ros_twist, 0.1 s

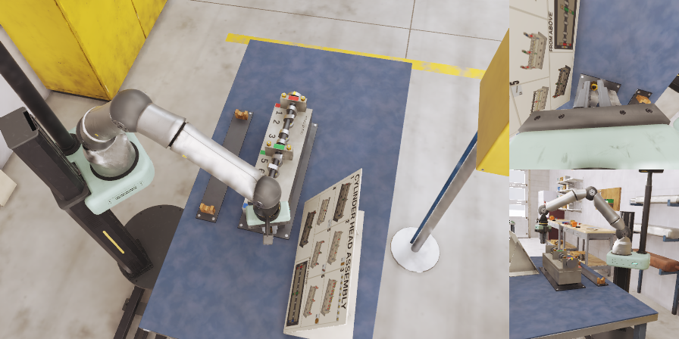R 302 -537 174, 0 -1 -100, -88 47 0, 12. Base. Camera 64 -971 1347, 23 46 -86, 83 -55 -7

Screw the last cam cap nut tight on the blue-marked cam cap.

twist: {linear: {x: 0.108, y: 0.134, z: 0.131}, angular: {x: 0.01, y: 0.09, z: 1.71}}
gripper: {position: 0.000}
cmd_vel: {linear: {x: 0.000, y: 0.000}, angular: {z: 0.00}}
